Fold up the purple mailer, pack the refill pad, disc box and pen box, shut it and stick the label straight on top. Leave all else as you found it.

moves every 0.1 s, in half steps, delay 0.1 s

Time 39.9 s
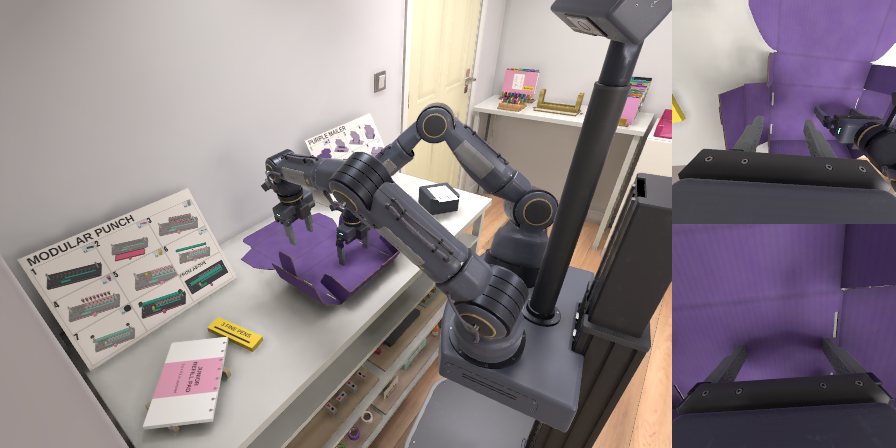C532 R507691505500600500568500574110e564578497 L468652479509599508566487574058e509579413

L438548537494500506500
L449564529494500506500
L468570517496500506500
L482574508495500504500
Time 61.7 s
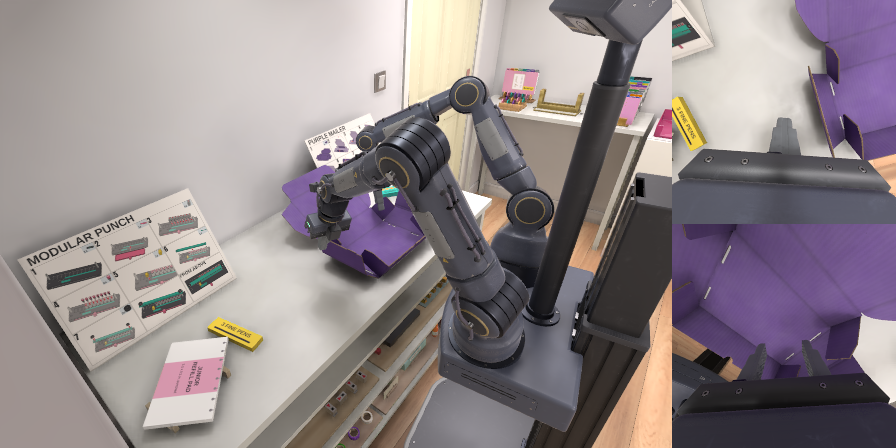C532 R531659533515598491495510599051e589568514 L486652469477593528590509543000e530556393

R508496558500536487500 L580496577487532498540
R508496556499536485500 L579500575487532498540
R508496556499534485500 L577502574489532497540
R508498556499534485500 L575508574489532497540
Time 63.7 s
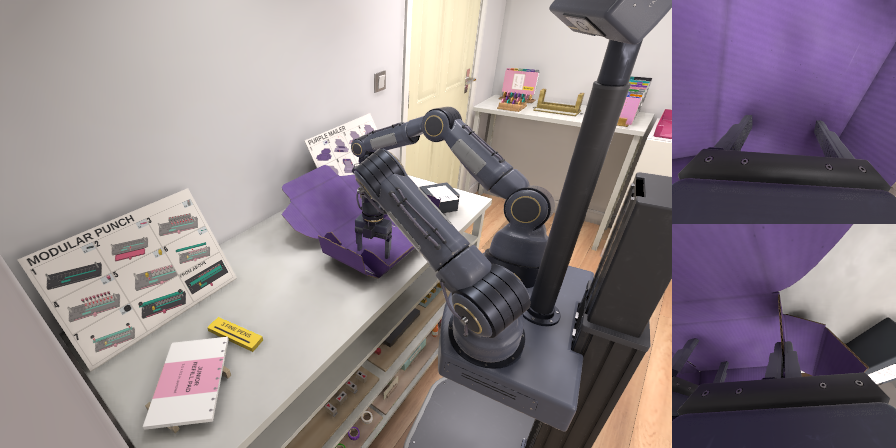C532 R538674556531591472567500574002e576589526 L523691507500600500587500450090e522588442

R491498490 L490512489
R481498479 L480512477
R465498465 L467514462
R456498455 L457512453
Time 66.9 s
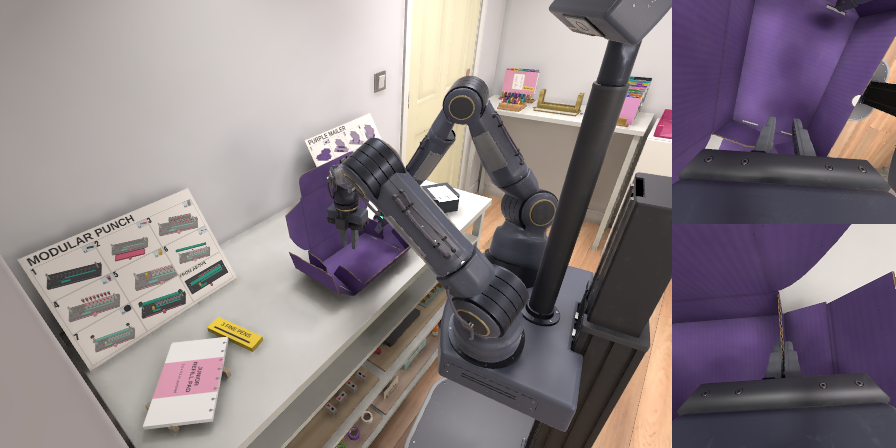C532 R529682528464587532567500574002e578562485 L503664483502600503587499451024e516571414

L469486424
L473502429501500497500
L481516447501500497500
L488524468
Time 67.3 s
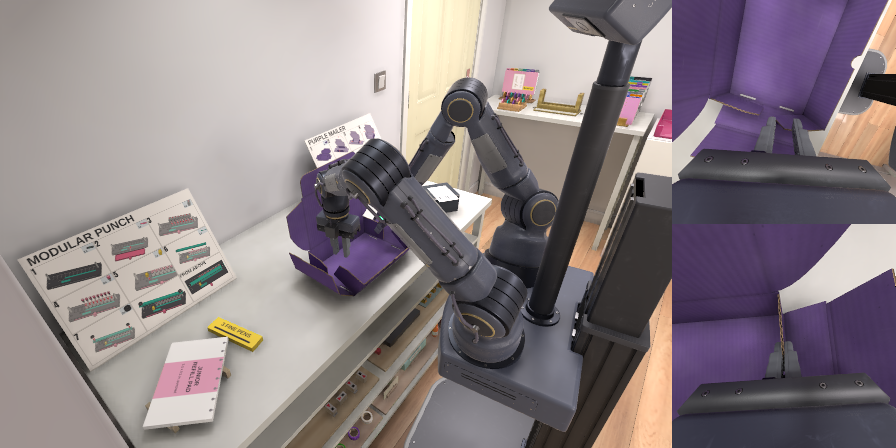C532 R529682528464587533567500574002e577562483 L497662468505600505587499451024e516567401

L496516487
L501504496500500500500
hold
hold
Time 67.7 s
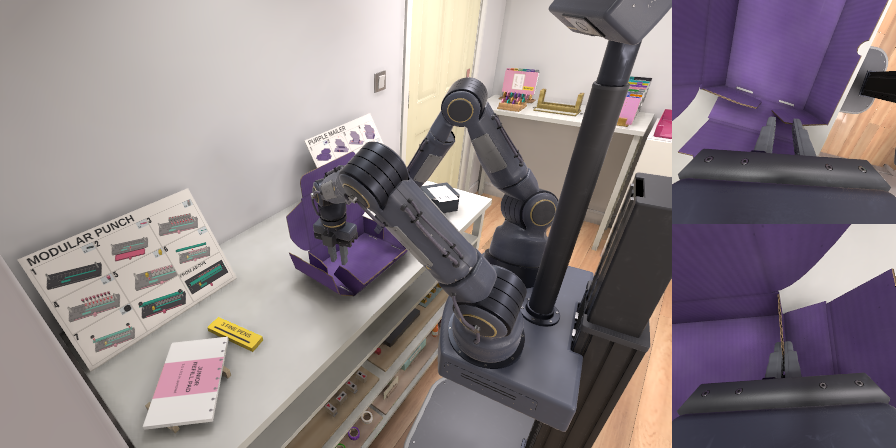C532 R529682528464587533567500574002e577562483 L496665466505600505587498451024e515567398

hold
hold
L503500501
R503498501
L503498501
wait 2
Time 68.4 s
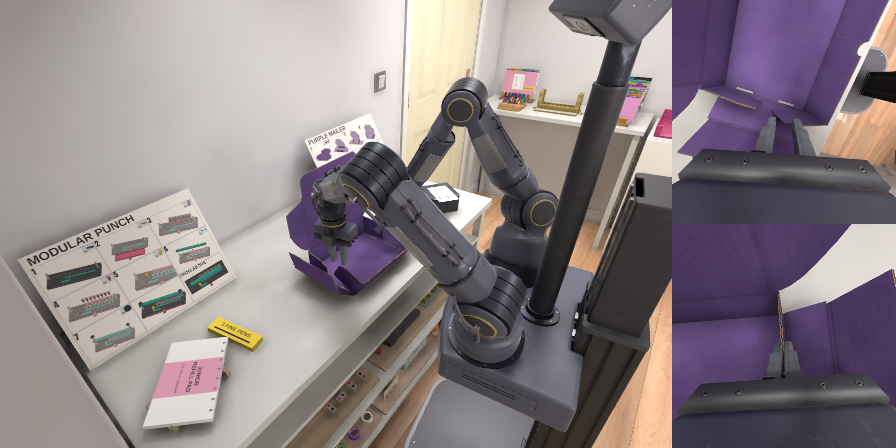C532 R529682529464587533567500574002e577562483 L496665466505600505587498451024e515567398

L499500498
R502500499 L495512497500502500500
L491524499500504500500
L484526509500504500500
L477524520
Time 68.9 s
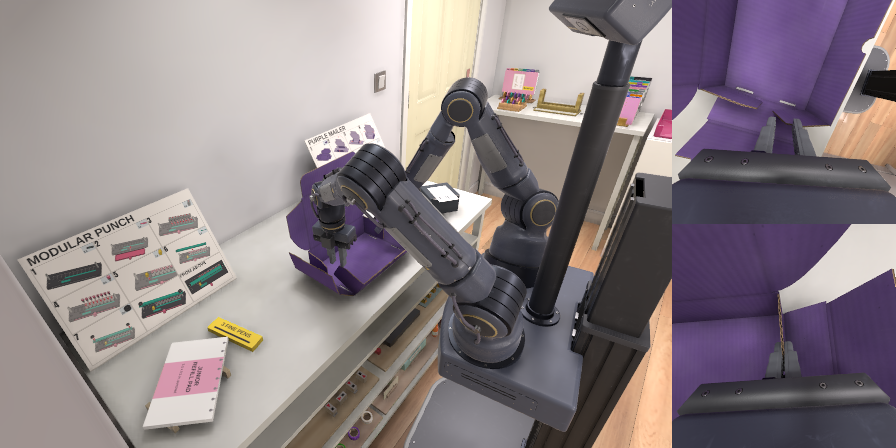C532 R529682529464587533567500574002e577562483 L495668466505600505586498450024e514569399

L476524525
L482526521
L486524515
L491518511
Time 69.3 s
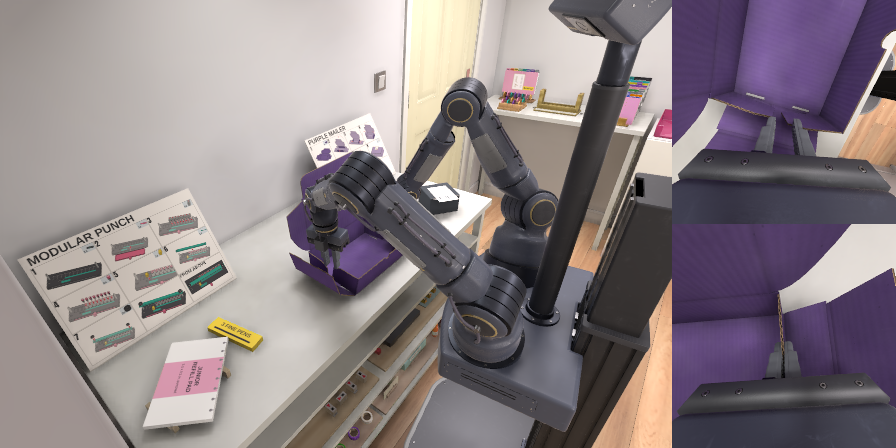C532 R529683529464587533567500574002e577562483 L490672470505600505586498449023e510574404

L497510505
hold
hold
R502496499501500502529
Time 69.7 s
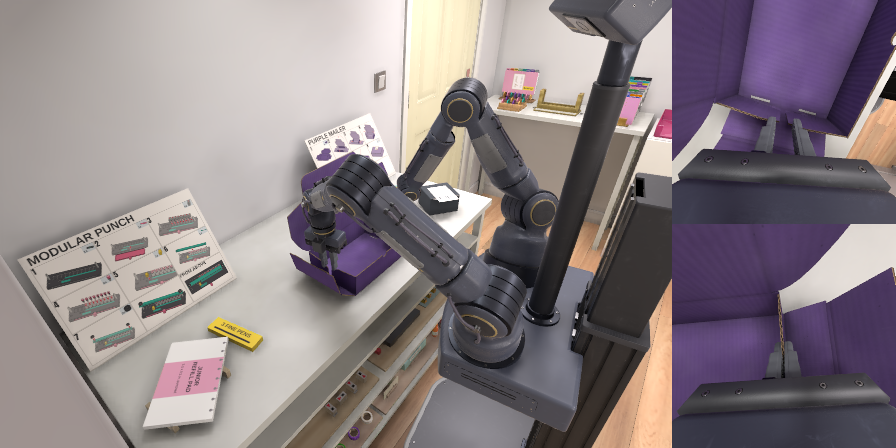C532 R529683529464587533567500574002e577562483 L488675472505600505586498449023e509576406

hold
R503496501
R503496503
R505498503
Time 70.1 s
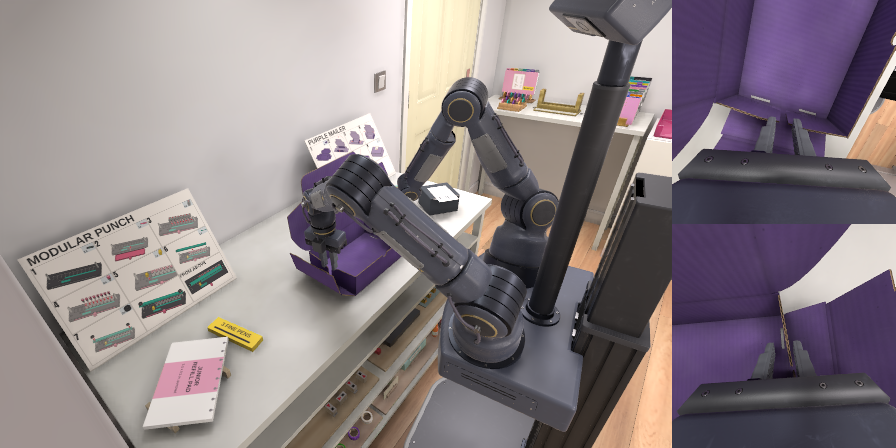C532 R529682529463587533567500574031e577562483 L488675472505600505586498449023e509576406

R509502501
R518508490500498500500
R527512479500498500469
R517512480
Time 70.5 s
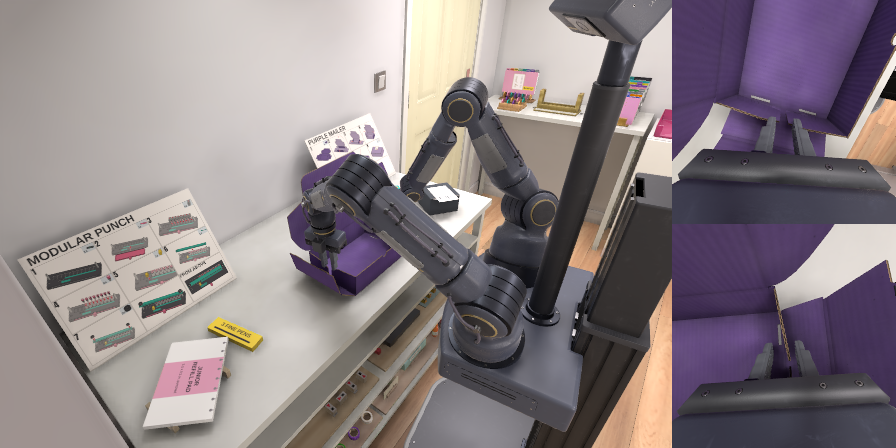C532 R531683528463587533567500574031e577562483 L488675472505600505586498449023e509576406

R503512489
R498508494
hold
R501500497
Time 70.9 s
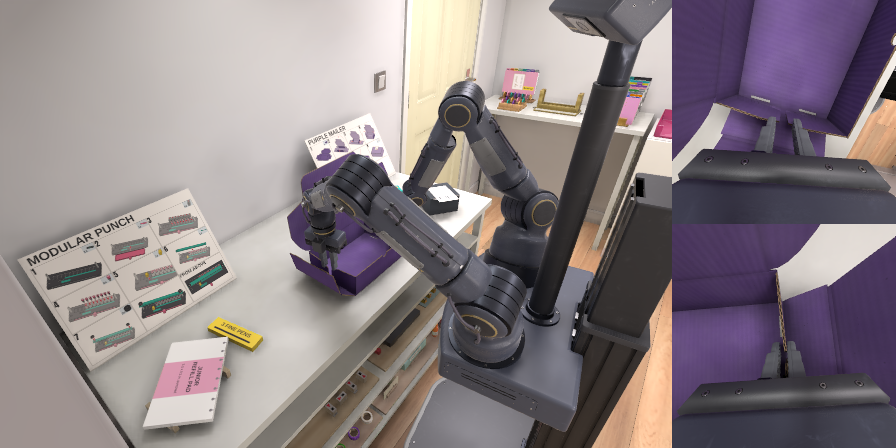C532 R532686525463587533567500574003e574564479 L488675472505600505586498449023e509576406

hold
hold
R502502499 L502486499499484503500
R502504499 L501468497499470503477
L502448499499464503500
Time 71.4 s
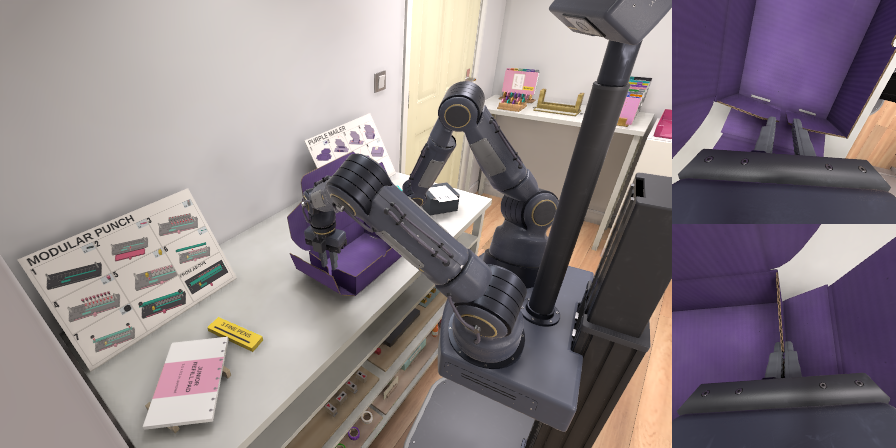C532 R532686525463587533567500574002e574564479 L488674472504600505588499453024e510575406

L499436498497464505500
L499430498497464505500
L496436493497464503500
L482450478497464503500
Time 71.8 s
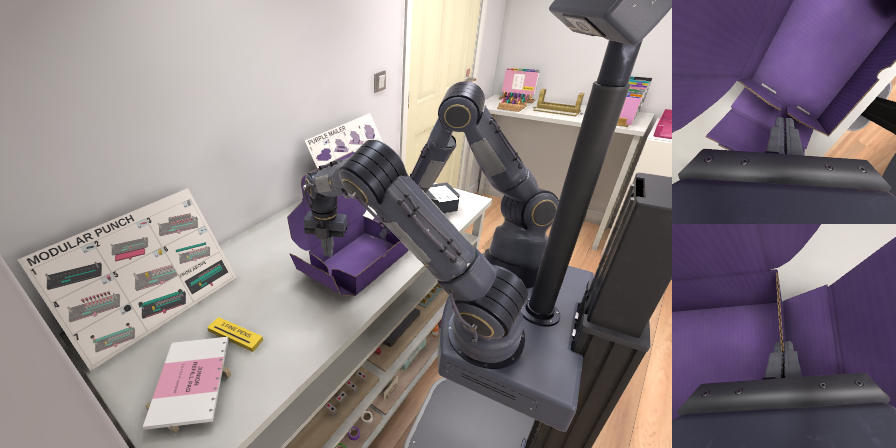C532 R532686525463587533567500574002e574564479 L488663472500600505597501474002e516568405

L471470463497464505500
L462488454497464505500
L457498451497464503500
L456506449497464503500
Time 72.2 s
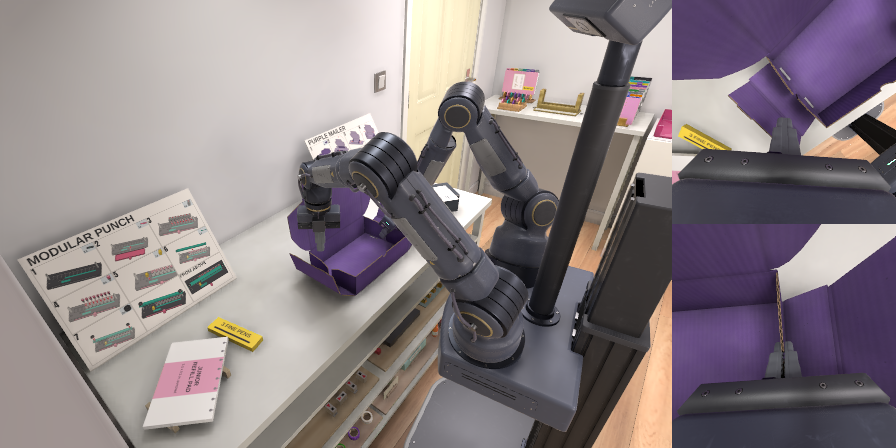C532 R532686525463587533567500574002e574564479 L482654465496600502600504505000e519565401

L457510451497464505500
L466524461497464505500
L476542470497464505500
L489556487495466504500
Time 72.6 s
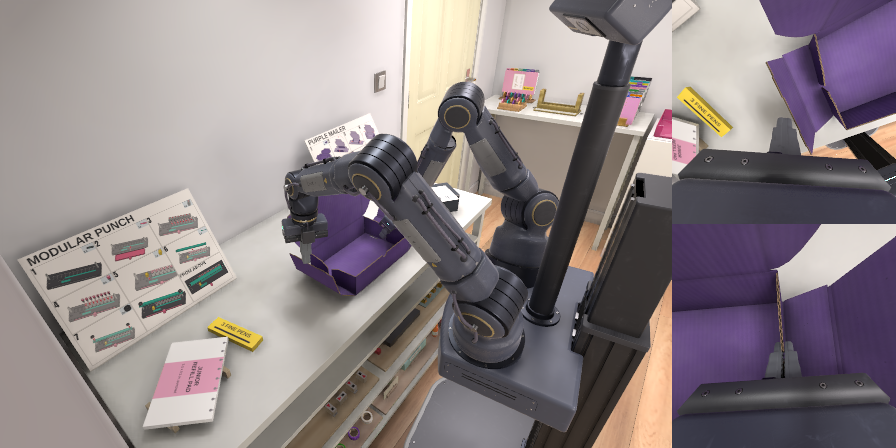C532 R532686525463587533567500574002e574564479 L473657455493600499594507533000e519565399

L499564496495464504500
L503564501497464505500
L502562499499464504500
L502552499497464505500
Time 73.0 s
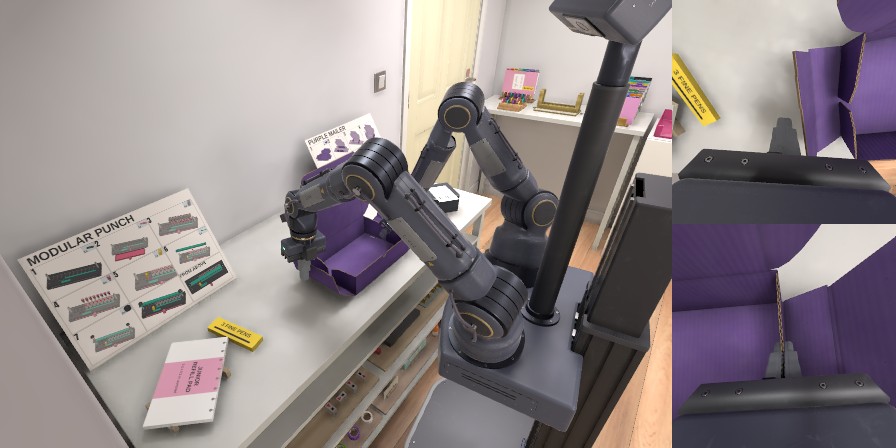C532 R532686526463586534567500574002e574564478 L471671453491599493582511556000e516569406

L502542499497466505500
L503522501499480504500
hold
L502498499500500500500
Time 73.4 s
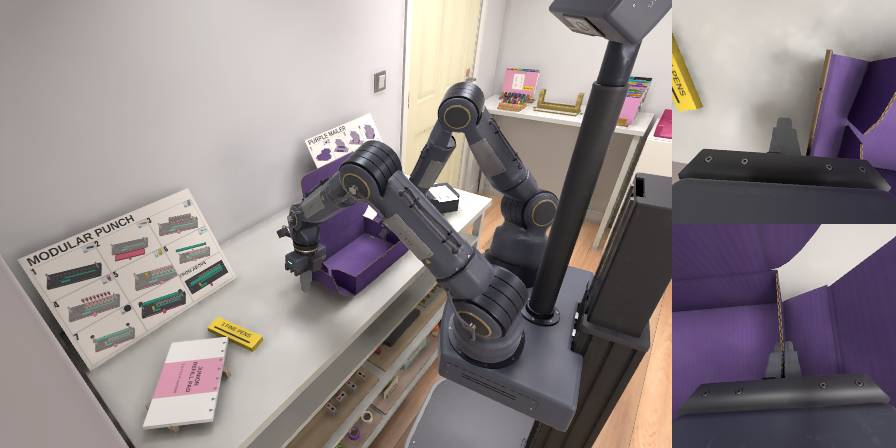C532 R532686526463586534567500574002e574564478 L471680454490599490567514573000e515572412

hold
L506500504501500497500
L522512522511500490500
L541518541521500481540
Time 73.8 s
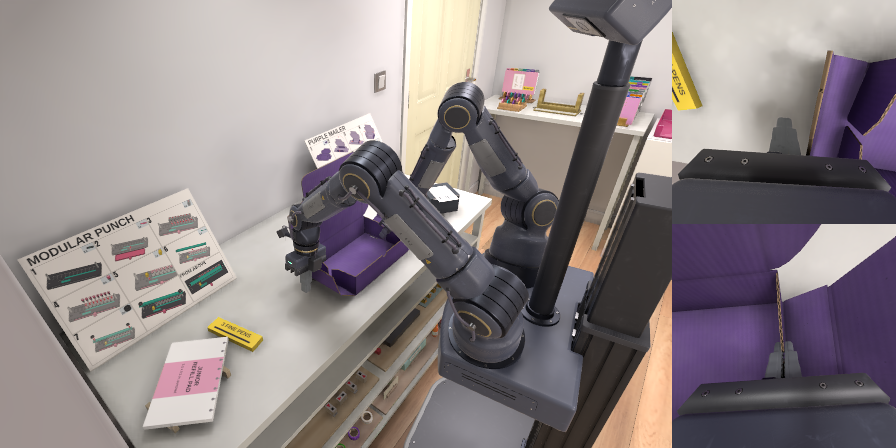C532 R532686526462586534567500574002e574564478 L471680454491599490567513573000e515572412

L541496543526500477540
L533466536523500480540
L531462532515502487540
L526468527507500496540
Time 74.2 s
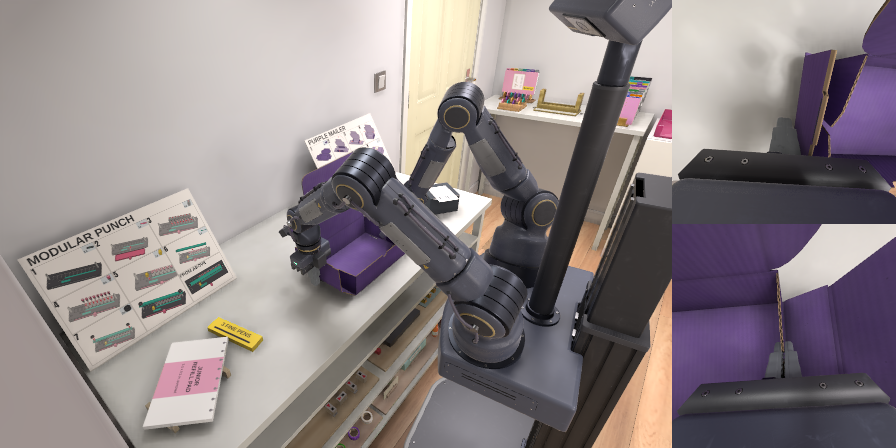C532 R532686526462586534567500574002e574564479 L478680461504600505567494574000e511573407

L516458518502500499540
L506446504500500500540
L503454503503500497540
L506476506506500494527
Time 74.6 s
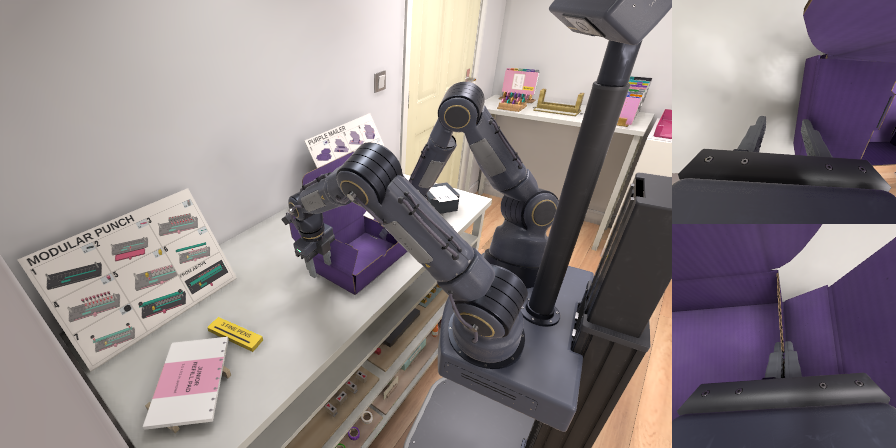C532 R532686526462586533567501574002e574564479 L482670466508599509567488573058e514570405

L515498514510500492500
L521512520511500490500e482514491
L515512514
hold
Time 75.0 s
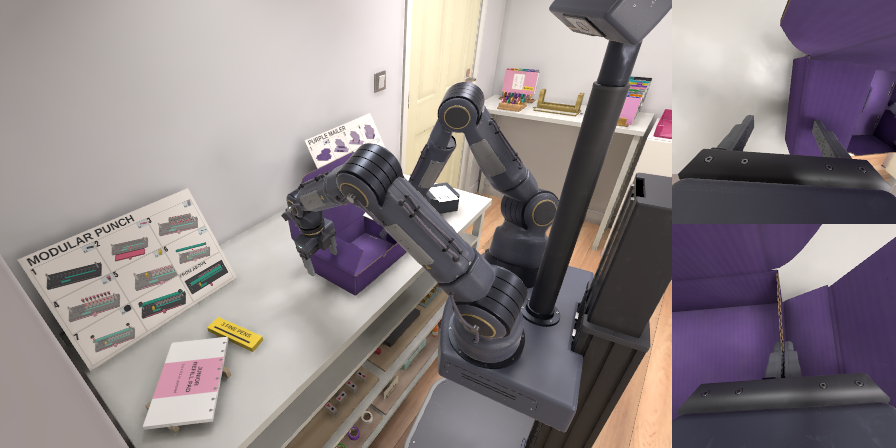C532 R533686526462586534567500574002e574564478 L485668469514598516566479572085e513570403

hold
hold
L516514516510500497487
L530526532516498497469
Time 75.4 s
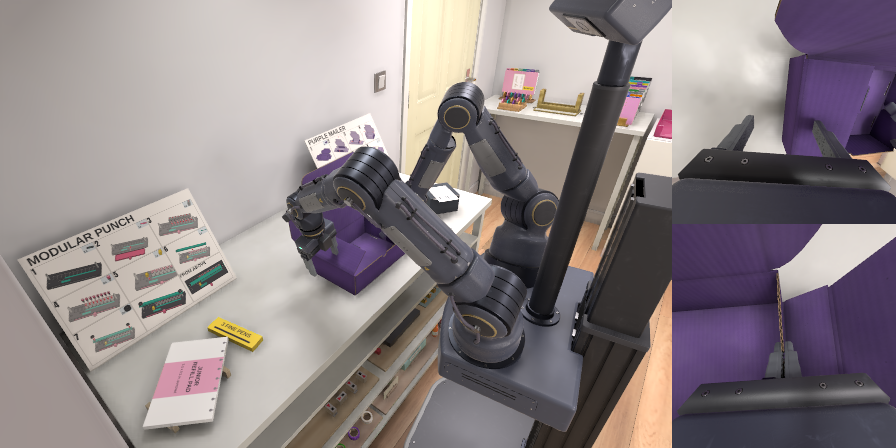C532 R532686526462586534567500574002e574564478 L485669469514598517566478572085e512571403

L529526537516496505500
L523516532513494515464
L518518528507494523500
L512524523503494528500
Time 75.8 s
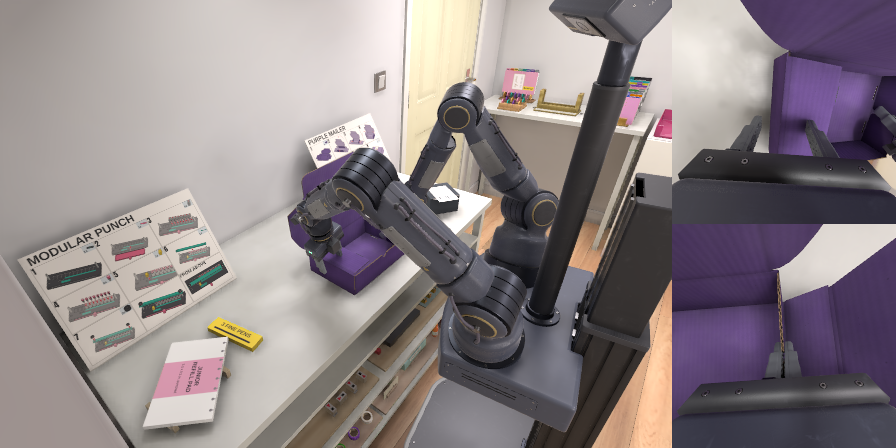C532 R532686526462586534567500574002e573564478 L490674476511596527565472571056e512571403

L505528515504494530500
L496528506504496530500
L492524501504496526500
L491522499506496525496
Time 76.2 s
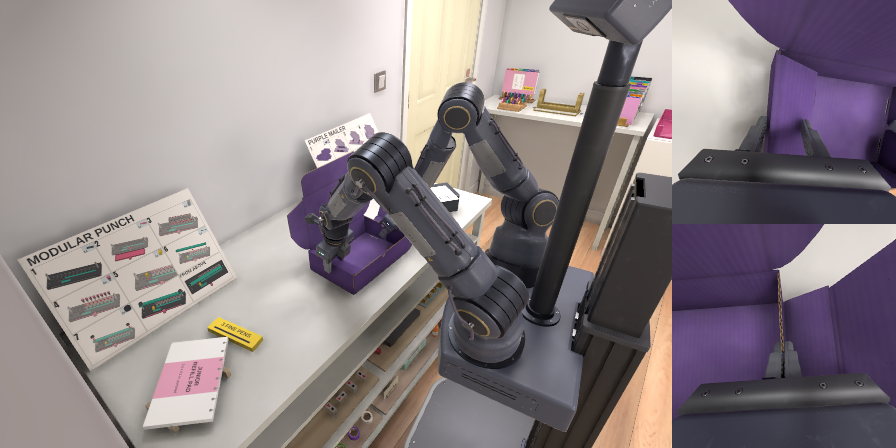C532 R532686526463586534568500574002e573564478 L491679479489595530567484573049e520567411

L491516497504498524500
L491512497502498525491
L494516500496498527500
L497518503490500528483
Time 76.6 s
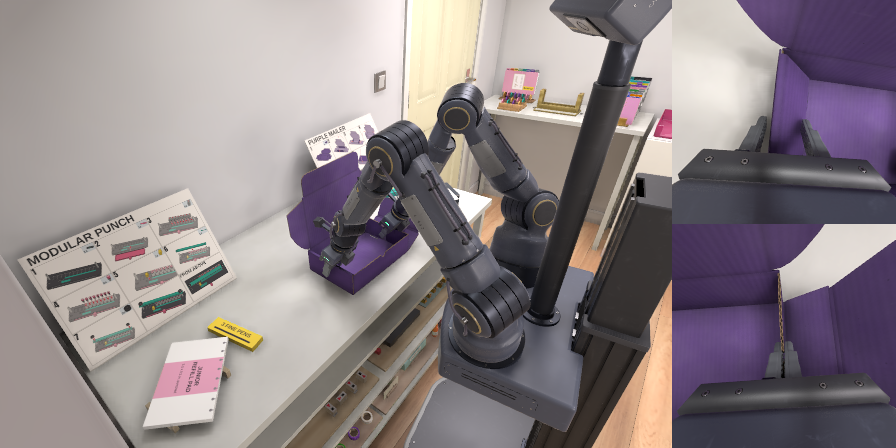C532 R532686526463586535568500574002e573564477 L489683479473590533568493573045e529565422

L495512497485500524500
L494510496485500518490
R498504492 L490510489487498513490
L487512485485496513490
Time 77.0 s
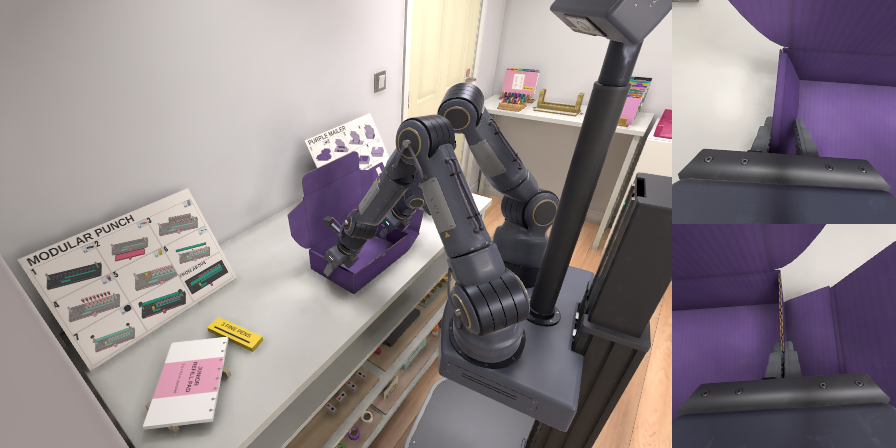C532 R533686526462586534568500574002e573564478 L488684479460587529569507572025e543567435

L487510485483494512490
L487510485486494509490
L489512487491496505490
L496514493498496501493
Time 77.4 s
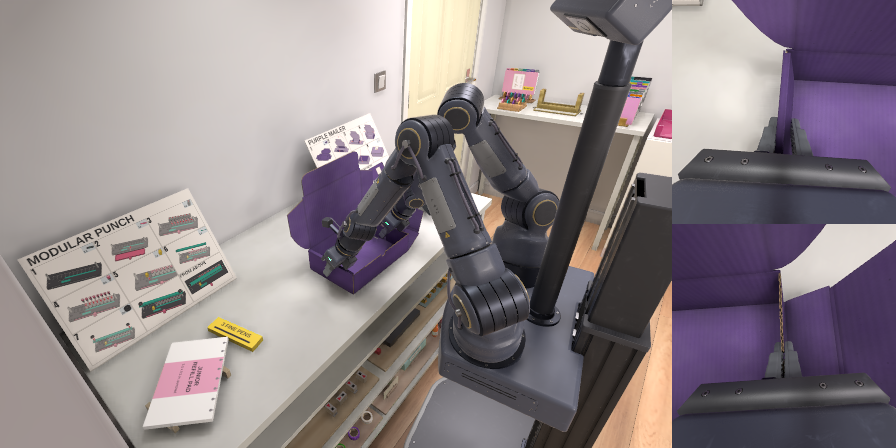C532 R532686526462586535568500574002e573564478 L486684477459587529569508572014e543567434

L499512496504496494500
L499512498507496489500
L500506500506498494500
hold
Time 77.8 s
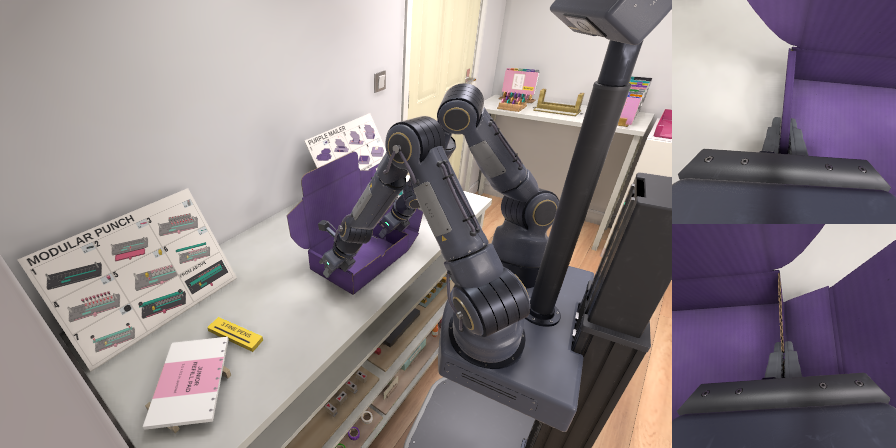C532 R532686526462586535568500574002e573565477 L486685477464587533568500573009e536566430

hold
hold
hold
hold
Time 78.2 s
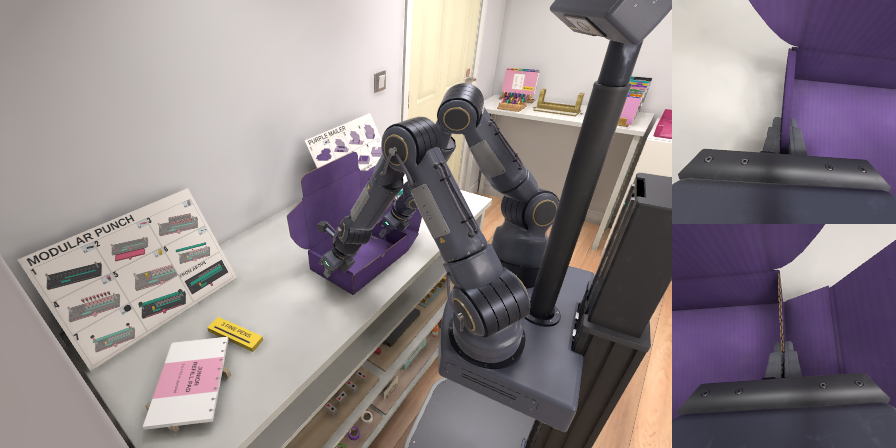C532 R532686526463586535568500574002e573564477 L486685477464587534568500573009e536566429

L498510501498500501500
L497516503498502501500
L497526503
L496534501498500501500
L498540501
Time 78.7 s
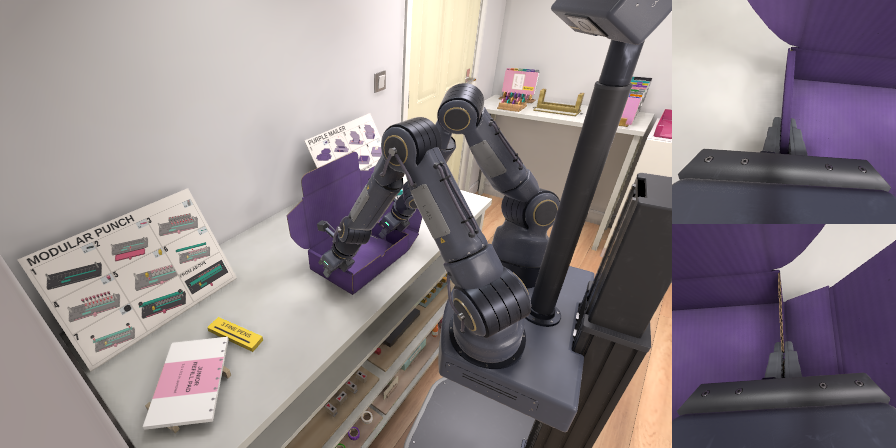C532 R532686526463586535568500573002e573565477 L486685477464587534569500572009e535567429

L498546501
hold
hold
R498502501500500500500 L498502501500500500500
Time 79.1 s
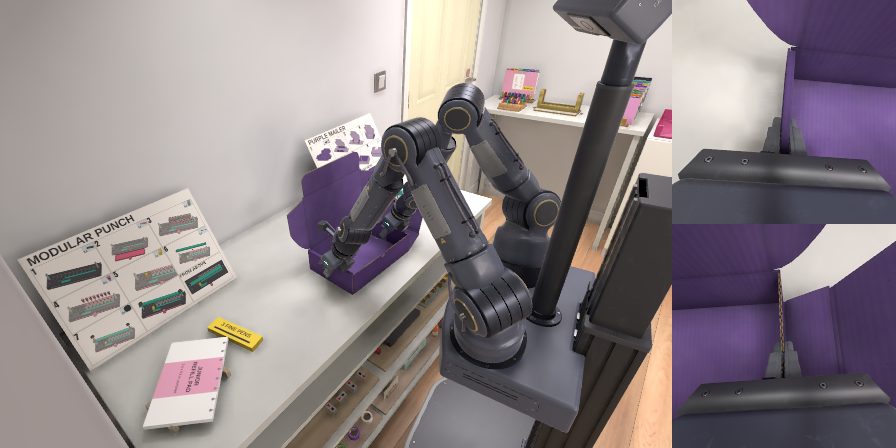C532 R533686526463586535568500573002e572565478 L486685477464587534570501572009e535567430

hold
L497502503
R500502500
R500502500
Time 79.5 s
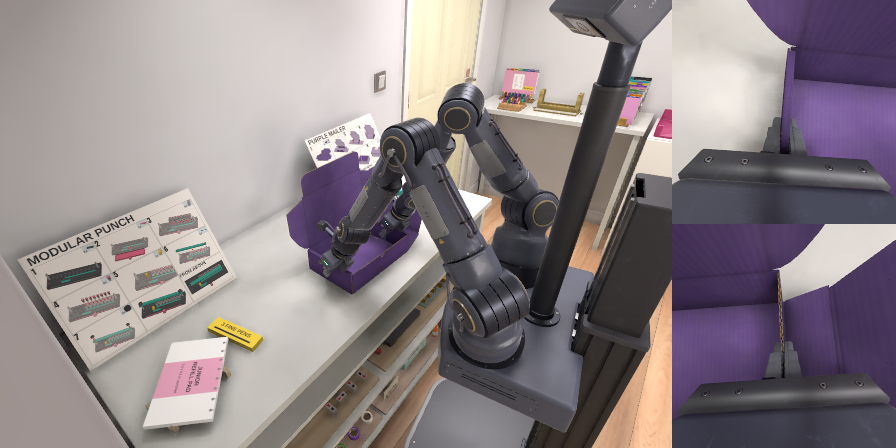C532 R532686526464586535569500573002e573564477 L486685478464587534570501571009e535567429

hold
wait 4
L502498499
hold
hold
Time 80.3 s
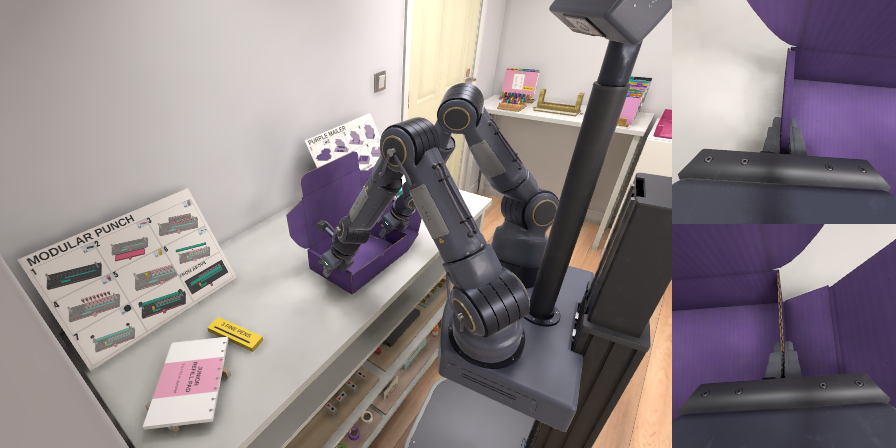C532 R532686526463586535569500573002e573564477 L486685478464587534570500572009e535566429

hold
L500498500500500500504
hold
L500502500
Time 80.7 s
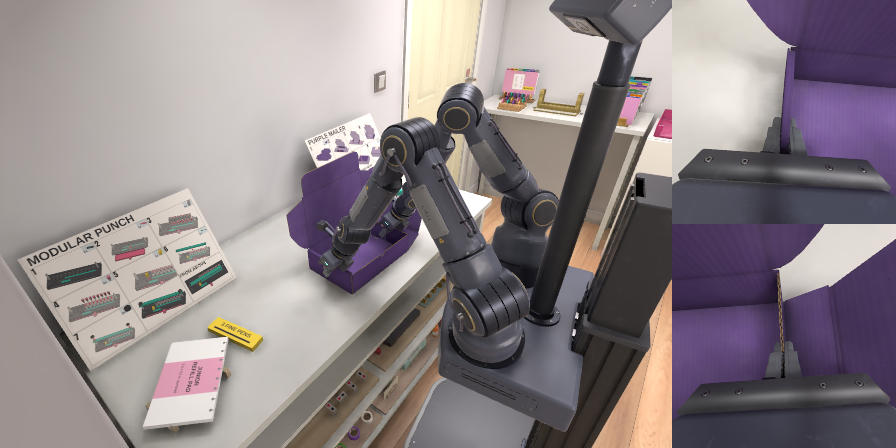C532 R532686526463586535569500573002e573564477 L486685478464587534570500572009e535566429

L498512501498500501500
L496518501496500499500
L498510501497500499497
hold
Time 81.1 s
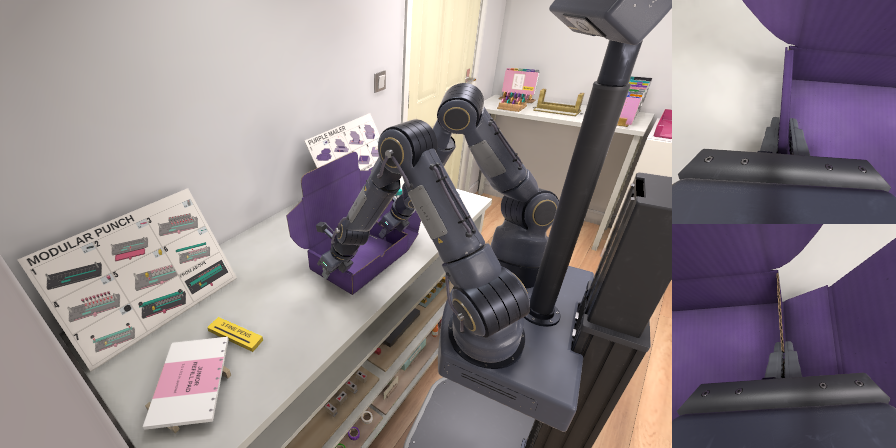C532 R532686526463586535569500573002e573564477 L485687478465588533570501572013e534568431

hold
hold
hold
hold
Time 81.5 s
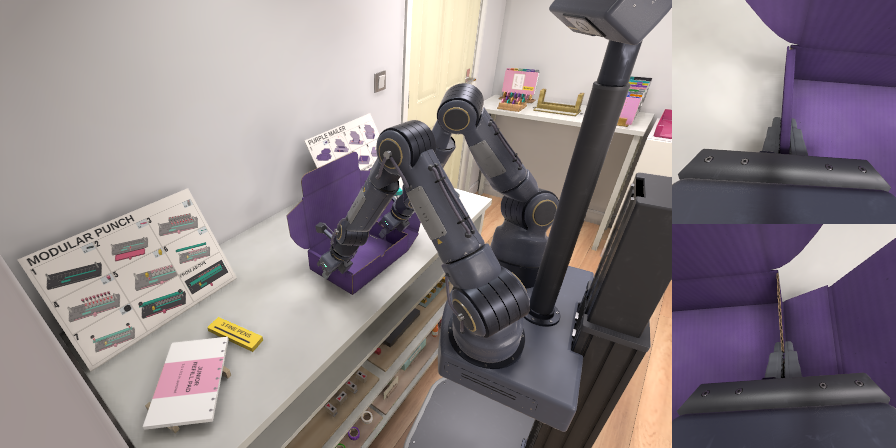C532 R532686526463586535569500573002e573564477 L485687478465588533570501572010e534568430

L502500499500500500497
hold
L502502499
L500510500
